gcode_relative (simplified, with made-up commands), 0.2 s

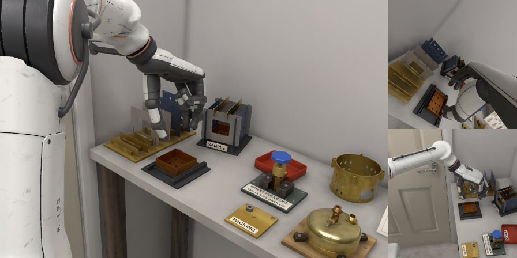R 590 312 101, 1 -26 -97, 100 3 1, 63, tips 21 23 177, 34 108 178, 9 107 178, -14 57 94, -30 56 85. Base. Camera -27 -287 523, 67 59 -45, 68 -73 5

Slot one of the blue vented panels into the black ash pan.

G91 G1 X26.8 Y26.3 Z24.5 A6.1 B0.4 C0.0 S43.9
M100 (thumb) 0.1 4.8 0.0
M100 (index) -0.3 -7.6 0.0
M100 (middle) 0.0 -8.8 0.0
